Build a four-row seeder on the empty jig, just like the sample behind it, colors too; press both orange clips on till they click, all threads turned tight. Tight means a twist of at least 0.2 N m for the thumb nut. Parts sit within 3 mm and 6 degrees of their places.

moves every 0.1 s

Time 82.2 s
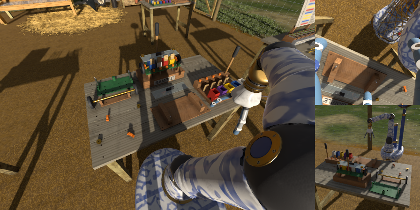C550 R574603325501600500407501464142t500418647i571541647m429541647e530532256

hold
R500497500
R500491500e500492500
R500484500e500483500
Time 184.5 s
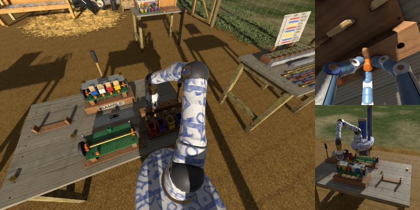C550 R488677396500600501423500564015t500485648i513508648m486508648e530568343

Rt500504498i495497497m505497497
Rt500509495i488493493m512493493
Rt500515492i482489488m518489488
Rt500516491i480488487m519489487
R500498500
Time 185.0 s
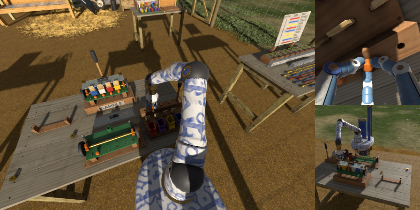C550 R488677396500600501423500564012t500487647i512507646m488507647e530568343

R500489500i481489488
R500479500m518489488
R500474499
R499472499e505489490
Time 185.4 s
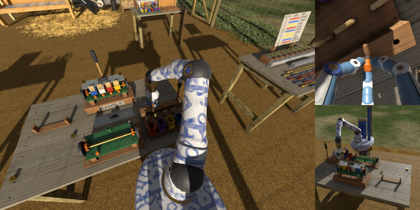C550 R488670396500600501423500564012t500487646i512507646m488507646e530564340

R495473495
R489474490
R476479479
R466484470
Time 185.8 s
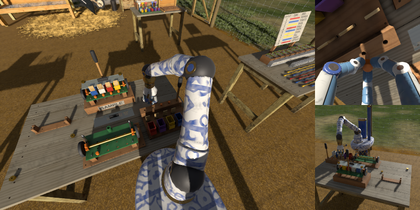C550 R483659391500600501423499564012t500487646i512507646m488507646e529558335

R462487465
R461487465
R460488464
R461489464e483491490
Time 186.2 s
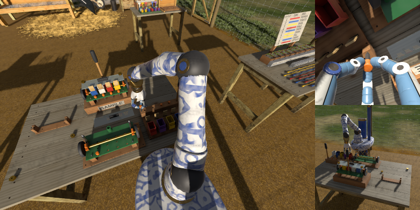C550 R466654376500600501423500564012t500487646i512507646m488507646e521551330

R463491463e484492491
R463492462e483493491
R464495460
R466498458
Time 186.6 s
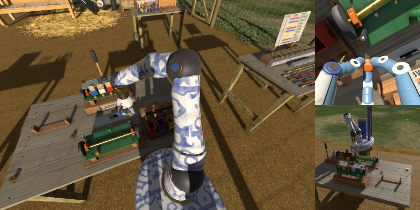C550 R451651360500600501423500564012t500487646i512507646m488507646e513548326

R469501457
R471503456
R472506455
R473509455
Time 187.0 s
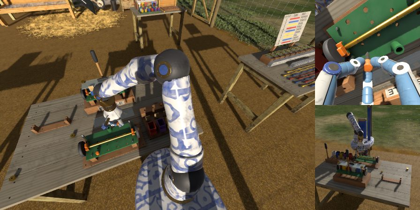C550 R438652342500600501423500564012t500487646i512507646m488507646e504547321

R475512454
R476513456
R480512462e480505497
R483511468
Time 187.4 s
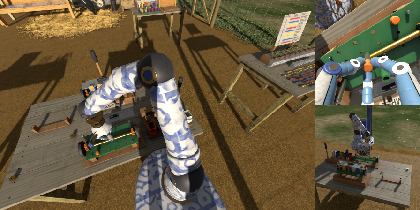C550 R428658324500600501423500564012t500487646i512507646m488507646e494548318

R487509475
R490507482500499501500
R495504490
hold
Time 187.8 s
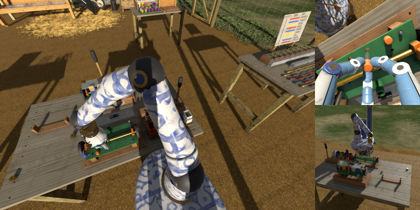C550 R423661316500600501423499563012t500487646i512507646m488507646e489549317

hold
hold
R500503500
R500508500499500500500
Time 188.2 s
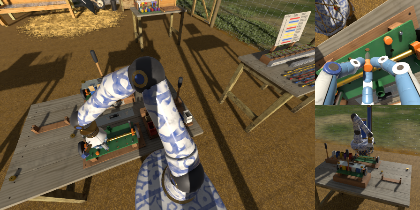C550 R423661316499600500423499563012t500487646i512507646m488507646e488549317

R500512500
R500514501
R500515500
R500515500
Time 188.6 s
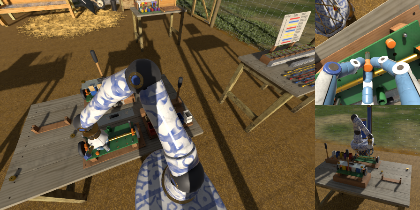C550 R423667316500600499423500563012t500487646i512507646m488507646e486552319

R500515500
R501514500
R500514500
R500513500
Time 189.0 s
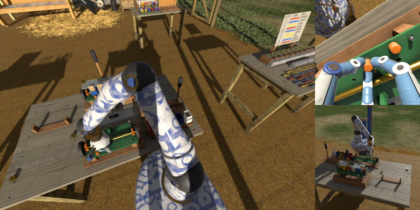C550 R423673316500600499422500563012t500487646i512507646m488507646e483555321

R500508500
hold
hold
R500500500t500511494i485491491m514492492
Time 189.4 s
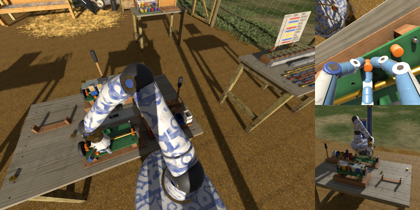C550 R423675316500600500423500563012t500487646i512507646m488507646e482556321

R500501500t500504499i495497498m505497498
Rt500499500i501500500m499500500
R500498500t500499500i501501500m499501500
R501488501t500499499i502501499m499501499
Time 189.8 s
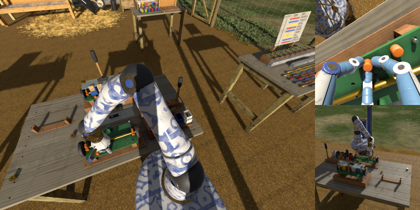C550 R423675316500600500422500563016t500485647i514508647m486508647e482556321

R502478504t500498499m499501499
R509470514t500494500i505503500m495503500e523487500
R516468525t500492500i506503500m494503500e530486502
R522471534t500494500e533487503
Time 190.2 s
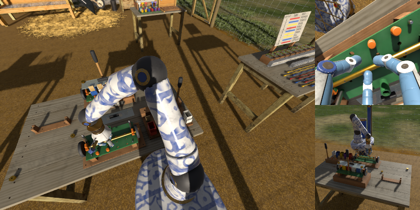C550 R428663323499600500422499563027t500478647i518510646m482511646e491550320

R525476538e532489503
R528479541m499500500e531491503
R531481542e530493502
R532484540e528495501
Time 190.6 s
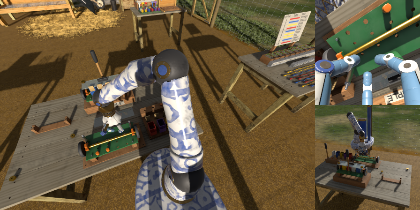C550 R440654340499600500422499563030t500477646i520511646m480511646e504546321

R534488540e526497501
R535491540e525498503
R537495540e523501505
R537501538e521503507
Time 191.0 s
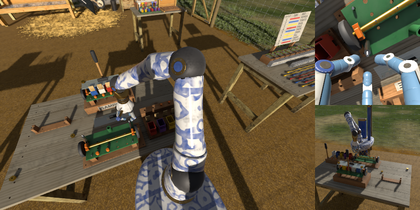C550 R455651357499600500422500563030t500477646i520511646m480511646e515546322

R538506538e520506509
R538510537e519508511
R538513536e519510512
R538514536501501500500e518512513
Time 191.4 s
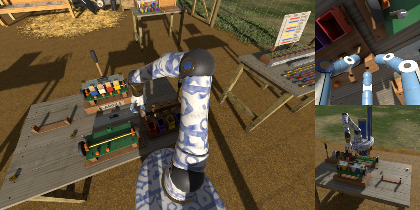C550 R471656372499600500423500563030t500477646i520511646m480511646e524549327

R538516535e518514513
R538516535e518515514
R538516535e518517515
R538516535
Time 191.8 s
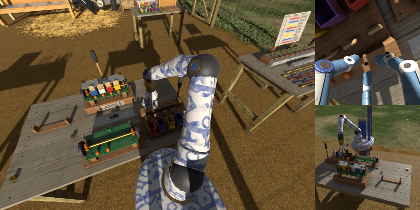C550 R488663387499600500423500564030t500477646i520511646m480511646e532556333

R536515534
R532513530
R527511524
R521509519
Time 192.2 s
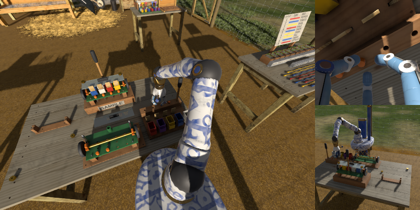C550 R501668398499600500423500564030t500477646i520511646m480511646e537563338

R516507514
R508504508
hold
R500499500
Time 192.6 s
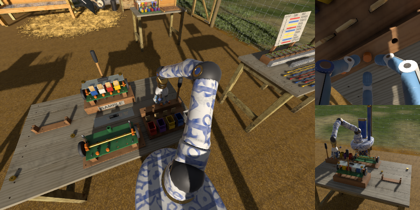C550 R504669401500600500423500564030t500477646i520511646m480511646e539566340

hold
hold
hold
R500508500500500499500
R500516500t500502500i498499500m502499500
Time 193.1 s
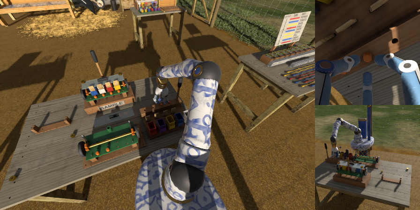C550 R504670401500600500423500564030t500477646i520511646m480511646e539566340

R500519500t500504500i496498500m504498500
R500516500e502509505
R500509500t500504500i496498500m504498500e503506503
R500503500t500504500i496498500m504498500
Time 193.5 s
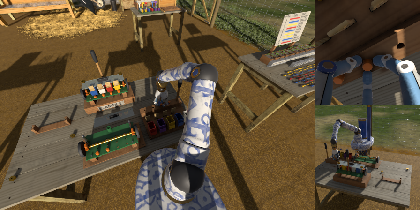C550 R504677401501600500423500564022t500481646i517509646m483509646e539570342

Rt500504500i496498500m504498500
Rt500504500i496498500m504498500
Rt500504500i496498500m504498500
Rt500500499i499499500m501499500
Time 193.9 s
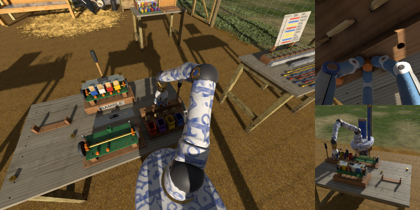C550 R504677401501600500423500564015t500485647i513508647m487508647e539570343

Rt500505497i492495495m508495495
Rt500511495i485491491m515491491
R500498500t500515493i481489488m519490488
R500489500i482490489m518490489
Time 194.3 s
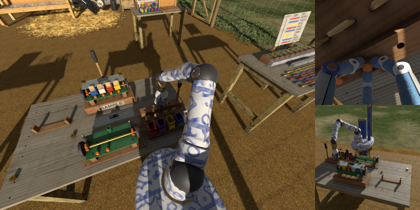C550 R504676401501600500423500564012t500486646i512507646m488507646e539570342

R500479500
R500472500m517490489
R499470499
R494471494
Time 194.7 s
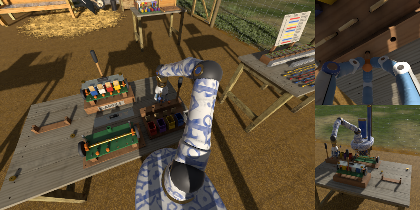C550 R504665401500600501423500564012t500486646i512507646m488507646e539565339

R487473486
R478477476
R469481467
R464483461e488479482
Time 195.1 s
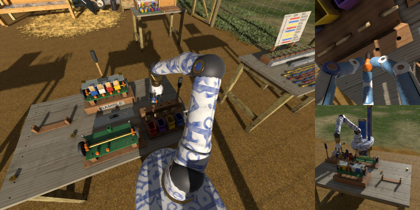C550 R493656390501600501423500564012t500486646i512507646m488507646e535556332

R463485460
R464485460
R464485459
R465487458
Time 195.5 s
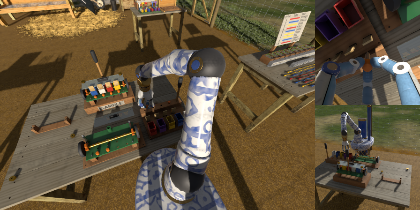C550 R478649373501600501423500564012t500486646i512507646m488507646e528547324

R466489458
R466491457
R465494456e485491486
R466499456e485494489
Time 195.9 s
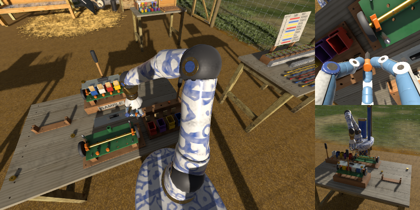C550 R463646355500600501423500564012t500486646i512507646m488507646e521541316

R467503457e483496492
R467509457e481498496
R467514457e479501500
R468519459e476505504
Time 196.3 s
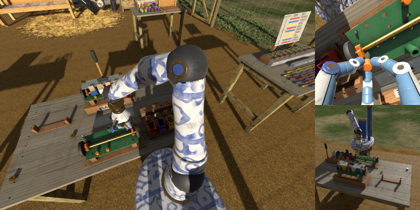C550 R449651337500600501423500564012t500486646i512507646m488507646e513541314

R470521461e474507506
R475519467e476507505
R479516473e479506504
R484513478500500501500e482506503
